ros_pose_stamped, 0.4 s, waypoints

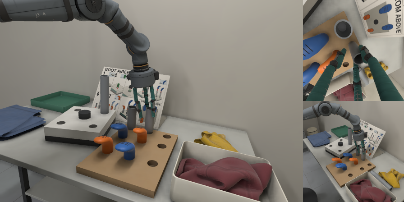R 679 -341 126, 17 -15 -98, 95 28 12, 49. Base. Camera -56 -584 430, 91 28 -30, 32 -94 8
pose: {position: {x: 0.6792, y: -0.3409, z: 0.1264}, orientation: {x: 0.600, y: 0.792, z: -0.009, w: 0.111}}
gripper: {position: 0.0489}
base: {forward: 0.0000, left: 0.0000, turn_left: 0.000}

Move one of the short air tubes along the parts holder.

pose: {position: {x: 0.6792, y: -0.3411, z: 0.1142}, orientation: {x: 0.600, y: 0.792, z: -0.008, w: 0.112}}
gripper: {position: 0.0400}
